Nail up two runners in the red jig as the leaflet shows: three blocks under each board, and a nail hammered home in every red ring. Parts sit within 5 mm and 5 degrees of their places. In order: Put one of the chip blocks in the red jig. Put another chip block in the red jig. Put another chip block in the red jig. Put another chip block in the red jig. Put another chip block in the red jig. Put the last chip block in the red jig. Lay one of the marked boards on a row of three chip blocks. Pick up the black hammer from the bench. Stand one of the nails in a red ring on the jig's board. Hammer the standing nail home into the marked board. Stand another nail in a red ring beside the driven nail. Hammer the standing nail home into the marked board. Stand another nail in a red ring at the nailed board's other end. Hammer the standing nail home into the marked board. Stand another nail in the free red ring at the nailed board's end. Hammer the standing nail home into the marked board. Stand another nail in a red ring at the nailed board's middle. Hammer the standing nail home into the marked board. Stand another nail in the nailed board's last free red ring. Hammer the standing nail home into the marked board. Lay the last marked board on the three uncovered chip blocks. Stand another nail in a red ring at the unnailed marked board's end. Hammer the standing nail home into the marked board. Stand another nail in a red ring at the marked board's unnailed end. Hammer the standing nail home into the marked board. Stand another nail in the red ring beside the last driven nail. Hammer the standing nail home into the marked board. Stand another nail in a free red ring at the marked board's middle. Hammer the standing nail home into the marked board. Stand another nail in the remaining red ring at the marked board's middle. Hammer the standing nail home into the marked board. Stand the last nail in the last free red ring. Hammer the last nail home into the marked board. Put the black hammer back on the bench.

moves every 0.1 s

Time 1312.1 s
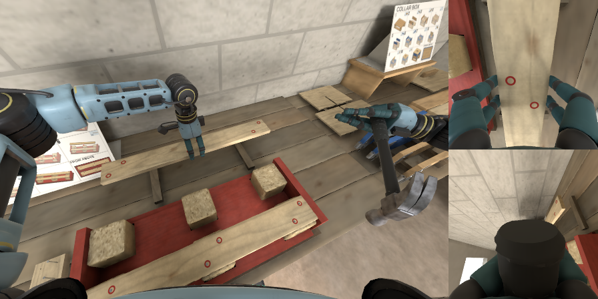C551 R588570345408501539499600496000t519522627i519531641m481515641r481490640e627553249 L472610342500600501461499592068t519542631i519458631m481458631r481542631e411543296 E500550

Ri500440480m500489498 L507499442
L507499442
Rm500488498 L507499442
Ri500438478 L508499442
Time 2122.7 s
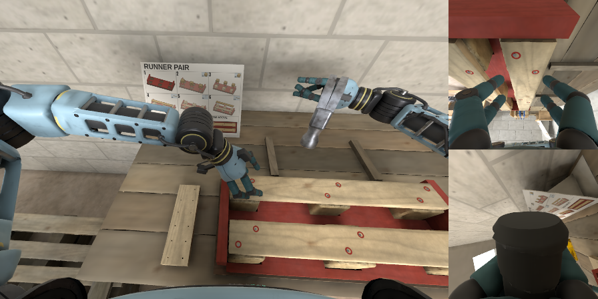C551 R560563369414501551484594471000t519524626i519534641m481508639r481489640e624555266 L519597304558582498504500600059t519538631i519463631m481462631r481538631e414535295 E500550

Rm500492498
Rm500491498 B500500500
B500503500
Rm500492498 B500504500
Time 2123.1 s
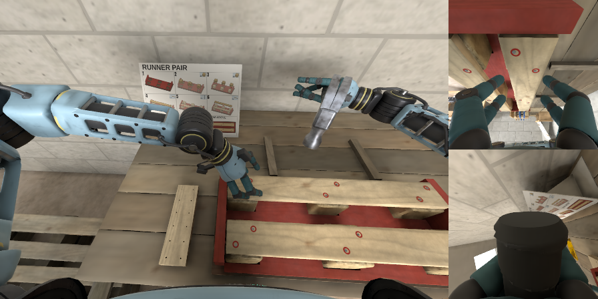C551 R559563369414500550483594471000t519524626i519534641m481508639r481489640e621555266 L518597304557582498503500600059t519538631i519463631m481462631r481538631e411535295 E500550

Rm500493499 B499505500
B499506500
Rm500494499 B500507500
Rm500494499 B500507500
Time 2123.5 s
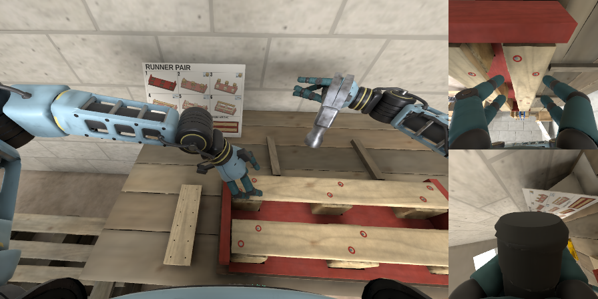C551 R560563369414500550483594471000t519524626i519534641m481513640r481489640e622555266 L518597304557582498503500600059t519538631i519463631m481462631r481538631e412535295 E500550

Rm500494499 B499508500
B499508500
B500509500
Rm500491498 B500510500
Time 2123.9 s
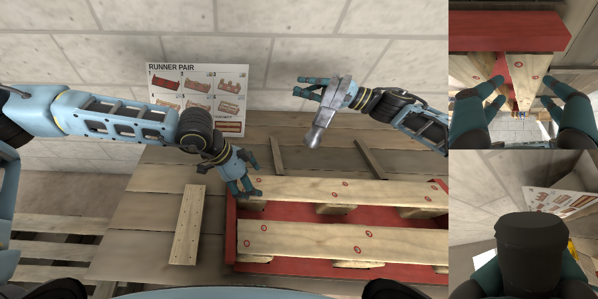C551 R560563369414500550483594471000t519524626i519534641m481515641r481489640e622555266 L518597304557582498503500600059t519538631i519463631m481462631r481538631e412535295 E500550

B499510500
Rm500490498 B499510500
Rm500488497 B499511500
Rm500487497 B499512500
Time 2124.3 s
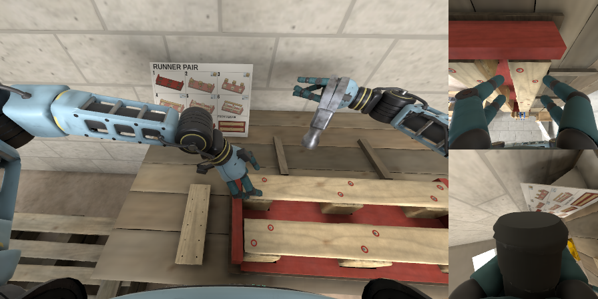C551 R560563369414500550483594471000t519524626i519534641m481512640r481489640e622555266 L518597304557582498503500600059t519538631i519463631m481462631r481538631e412535295 E500550

B499511500
Rm500489497 B500511500
B500511500
Rm500490498 B499511500
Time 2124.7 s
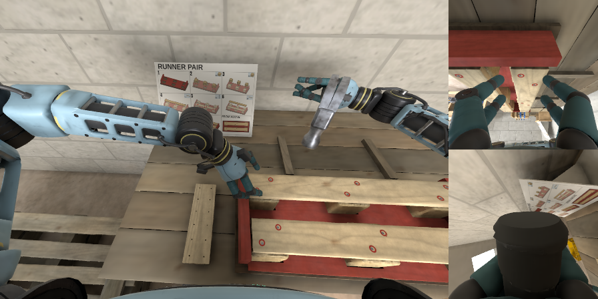C551 R560563369414500550483594471000t519524626i519534641m481508639r481489640e622554266 L518597304557582498503500600059t519538631i519463631m481462631r481538631e413535294 E500550

Rm500492498 B499511500
Rm500492498 B499511500
B499510500
B499509500
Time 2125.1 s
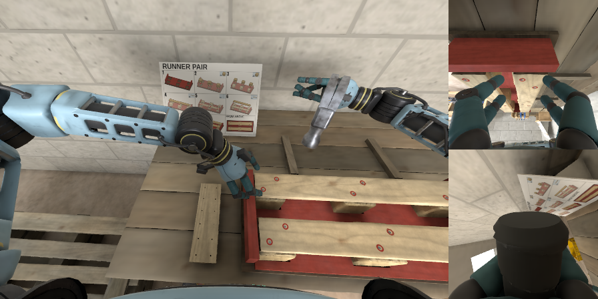C551 R560563369414500550483594471000t519524626i519534641m481508639r481489640e622555266 L518597304557582498503500600059t519538631i519463631m481462631r481538631e413535295 E500550

B500509500
B500509500
B500508500
B499507500
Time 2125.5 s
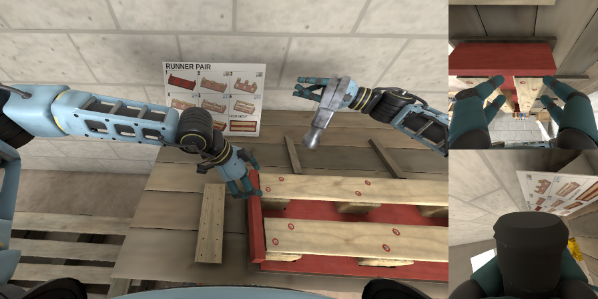C551 R560563369414500550483594471000t519524626i519534641m481508639r481489640e622555265 L518597304557582498503500600059t519538631i519463631m481462631r481538631e413535294 E500550

B499506500
B500506500
Rm500493499 B500505500
B500504500
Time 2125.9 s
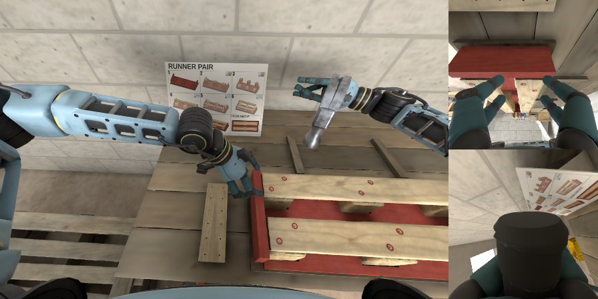C551 R560563369414500550483594471000t519524626i519534641m481510640r481489640e622555266 L518597304557582498503500600059t519538631i519463631m481462631r481538631e412535295 E500550

Rm500493499
B500501500
hold
hold
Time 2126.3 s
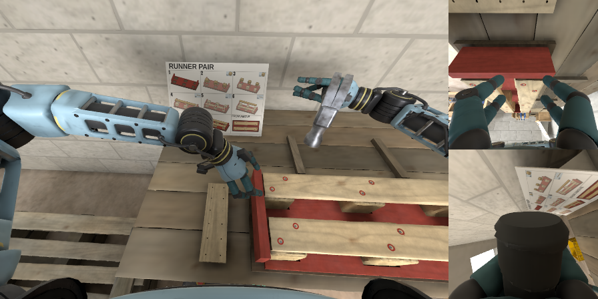C551 R560563369414500550483594471000t519524626i519534641m481513640r481489640e622555266 L518597304557582498503500600059t519538631i519463631m481462631r481538631e412535295 E500550

hold
B500498500
B501492500
Rm500488497 B501489500
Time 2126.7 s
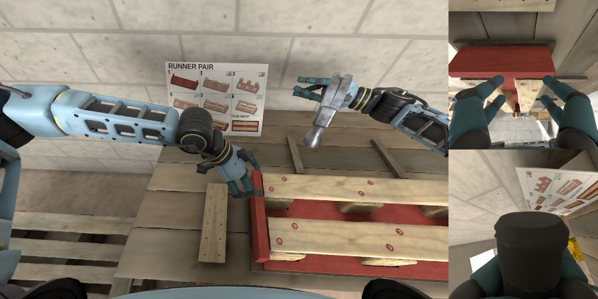C551 R560563369414500551483594471000t519524626i519534641m481513640r481489640e622555266 L518597304558582498503500600059t519538631i519463631m481462631r481538631e412535295 E500550

hold
hold
hold
R494496498
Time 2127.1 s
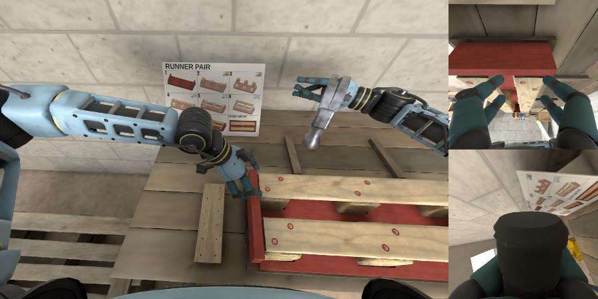C551 R559563369414500550483594471000t519524626i519534641m481509639r481489640e622555266 L518597304558582498503500600059t519538631i519463631m481462631r481538631e412535294 E500550

Rt500530465i500441481
hold
Rt500529466i500442480
Ri500443479
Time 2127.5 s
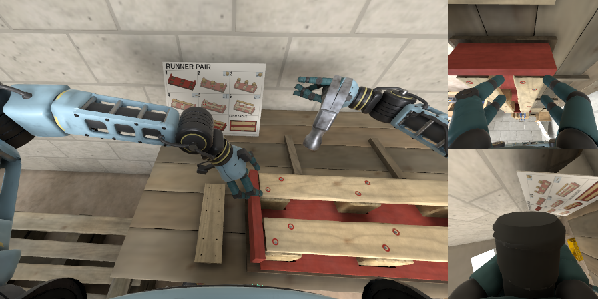C551 R560563369414500550483594471000t519524626i519533641m481509639r481489640e621554265 L518597304557582498503500600059t519538631i519463631m481462631r481538631e412535295 E500550

Rt500528467i500448482
Rt501528466i500475495
Rt501527465i500482497
Rt500523470i500484498
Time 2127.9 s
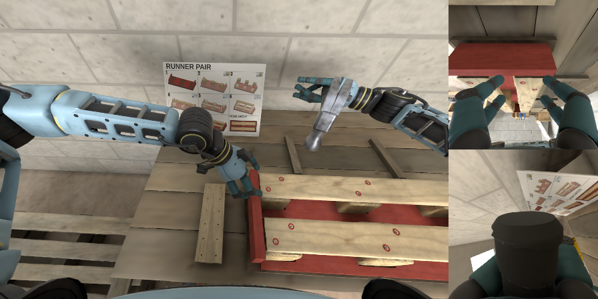C551 R560563369414500550483594471000t519530620i519541639m481509639r481489640e622555266 L518597304557582498503500600059t519538631i519463631m481462631r481538631e412535295 E500550

Rt500520473i500477498
R499498498t499517477i500475498
R499499498500500500500t499516479i500476498
R498504498503500499500t499515481i500480498
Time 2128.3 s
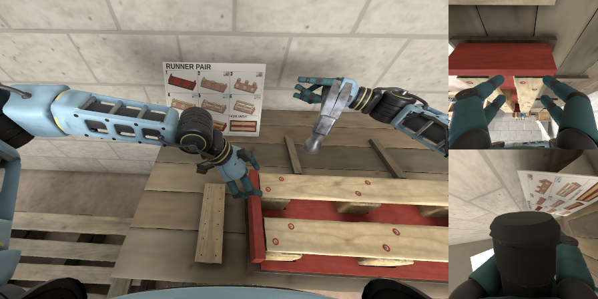C551 R560563369414499550483595473000t518531619i519540638m481509639r481489640e622555265 L518597304557582498503500600059t519538631i519463631m481462631r481538631e412535295 E500550

R498511498504500497500t500514483
R497521498507500495500t500513484m500493499
R496529497510500493500t500512486
R495536496514500492500t499511488m500494499
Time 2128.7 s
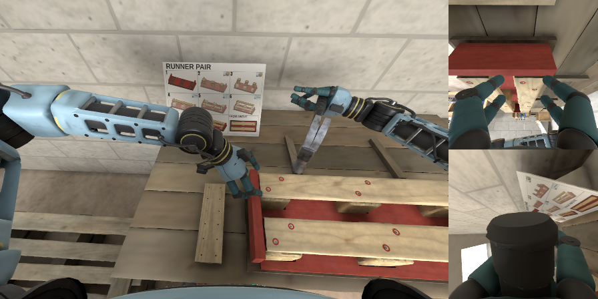C551 R559569368414498550489598485000t518530619i519539637m481511640r481489640e621558266 L518597304557582498503500600059t519538631i519463631m481462631r481538631e412535295 E500550

R494537496514500492500t499510489
R495527497509500494500t499509490m500491498
R497513498t500508492m500490498
Rt500507493
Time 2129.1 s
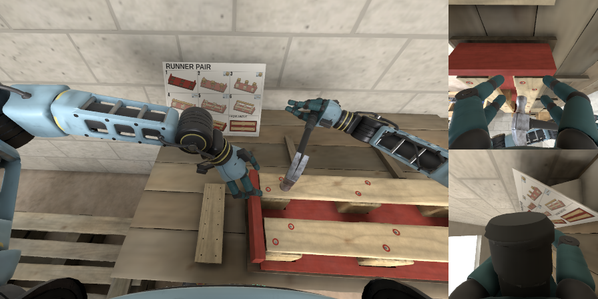C551 R558580368413496550497600504000t518528620i519537637m481512640r481489640e620563267 L518597304557582498503500600059t519538631i519463631m481462631r481538631e412535294 E500550

Rt500507493
Ri500484499
Rm500489497
Lt500496500i500504500m500505500r500495500
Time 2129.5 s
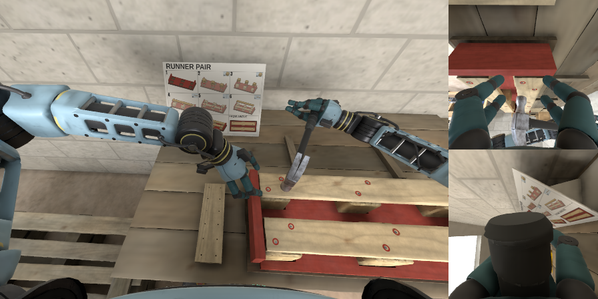C551 R558580368413496550497600503000t518527621i519535637m481510640r481489640e620563267 L518597304557582498503500600059t519538631i519463631m481462631r481538631e412535295 E500550

Rm500491498 L500498500501503499500t500495500
L502496501503506499500t500498500
Rt500509493m500494498 L504493503506511498500t500490498i500516497m500516497r500484497
Rt501509493m500493498 L507491505509516498500t500499500i500501500m500501500r500499500
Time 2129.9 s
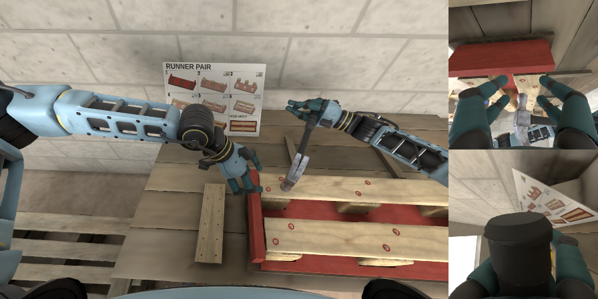C551 R558580368413496550497600503000t518526622i519535637m481509639r481489640e620563267 L519595305558581497512495599042t519530631i519472631m481473630r481528630e412536295 E500550

Rt501509492 L508489506510519497500i500498500
Ri500486500m500493498 L508489507511520496500
Rt500508491m500492498 L508488507511520496500
L509488507511520496500m500498500
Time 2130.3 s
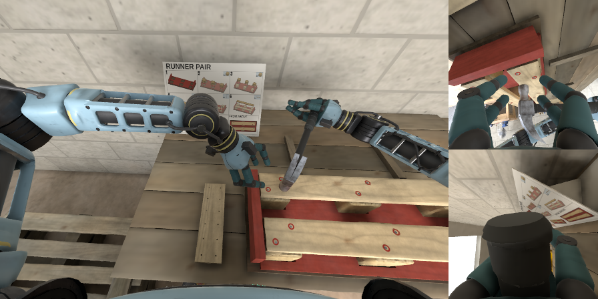C551 R558580368413496550497600503000t519526621i519535638m481508639r481489640e620563267 L522592308560580493535482592049t519533631i519467631m481468631r481532631e414539296 E500550

Rm500492498 L509488507511520496500
L509488507511520496500
Rm500493498 L508488507511520496500
L508488507511520497500
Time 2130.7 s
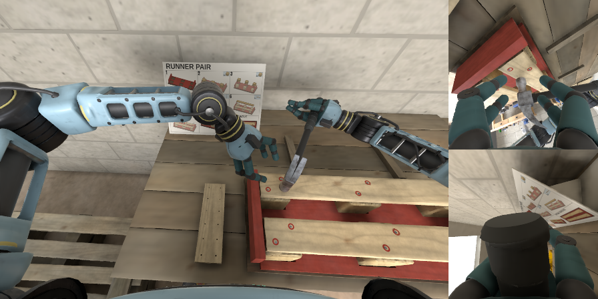C551 R558580368413496550497600503000t519525621i519534638m481507638r481489640e620563267 L526587311561579488555469577049t519533631i519467631m481467631r481533631e417542298 E500550

L509488507511520496500
Rm500494499 L509488507511521496500
L509489507511521496500
Rm500494499 L508488508511520496500
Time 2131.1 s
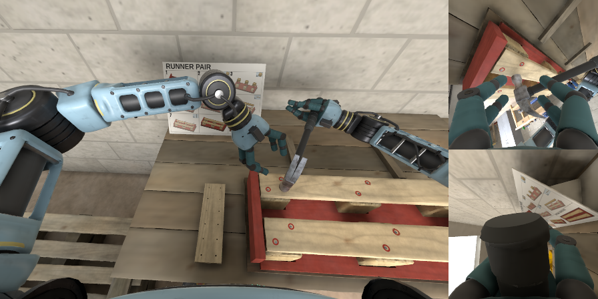C551 R558580368413496550497600503000t519525621i519534638m481509639r481489640e620563267 L529584314560578483571457556049t519533631i519467631m481467631r481533631e422544300 E500550

Rm500495499 L509488507511520496500
Rm500496499 L509488507511520497500
L509488507511520497500
Ri500486499 L509488507511520496500
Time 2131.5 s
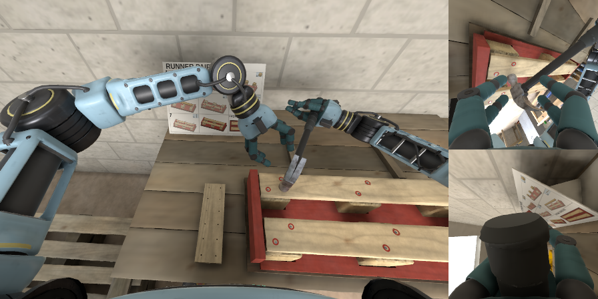C551 R558580368413496550497600503000t519525621i519534638m481511639r481489640e620563267 L533580317558579478580449530049t519533631i519467631m481467631r481533631e428545301 E500550

Rm500494499 L509488507511520496500
Rm500493499 L508488507511520496500
Rt500510492m500493499 L508488507511520496500
L509488507511520496500
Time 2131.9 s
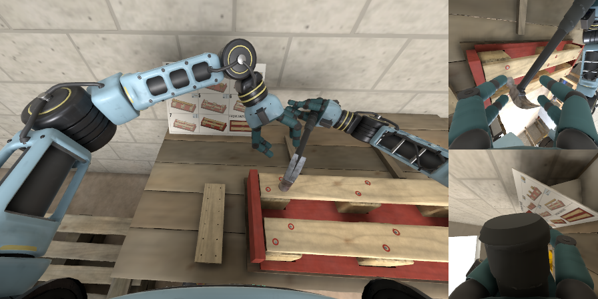C551 R558580368413496550497600503000t519525622i519534638m481513640r481489640e620562267 L536576320556579474582443503049t519533631i519467631m481467631r481533631e435545302 E500550

L509488506511520496500
L509488506511520497500
R499498499495500501500 L509488507511520497500
R499498499493501502500 L510489506511519497500
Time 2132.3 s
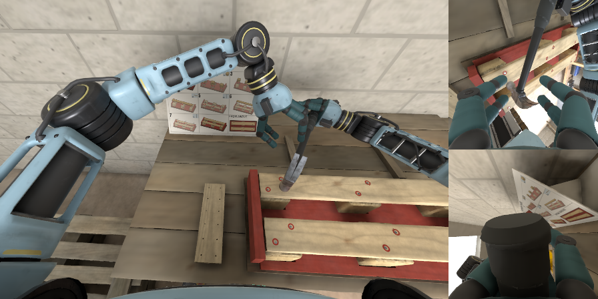C551 R558580368414496550497600503000t519525622i519534638m481514640r481489640e620562267 L539572323551581471577442475050t519533631i519467631m481467631r481533631e444544303 E500550

R500498500491504502500m500490498 L512496503510517497500
R500498501489505503500 L514504499508514497500
R500497500490504503500 L511507497505509498500
Rm500490498 L506505497
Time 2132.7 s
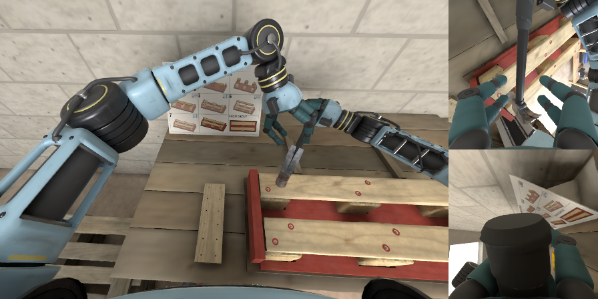C551 R559580369416498554495600497000t519525622i519534638m481513640r481489640e620562266 L544573323549582470571443458050t519533631i519467631m481467631r481533631e451543302 E500550

R499498499494501501500
Ri500486498m500490497
Rm500489497
Ri500487499
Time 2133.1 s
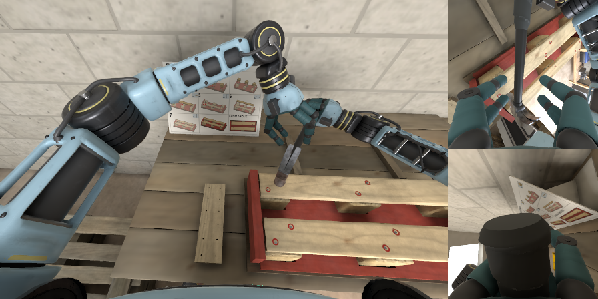C551 R559580369416498555495600496000t519526622i519534637m481510639r481489640e621562266 L544573323549582470570443458050t519533631i519467631m481467631r481533631e452543302 E500550

Rt500509491
Rm500491498
hold
hold
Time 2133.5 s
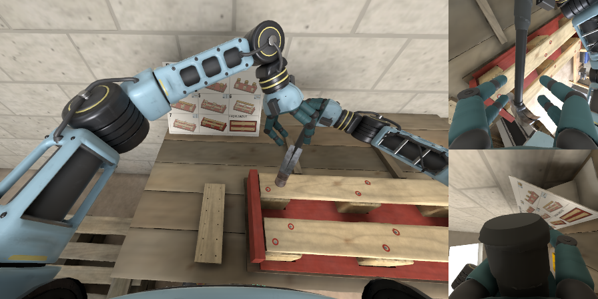C551 R559580369416498555495600496000t519526621i519534638m481508639r481489640e621562265 L544573323549582470570443458050t519533631i519467631m481467631r481533631e452543302 E500550

Rm500493498
Rm500494499
Lt500496500i500504500m500503500r500497500
Rm500494499 L499501498t500495500i500505500m500505500r500495500
Rm500494499 L500503497501500499500t500495500i500505500
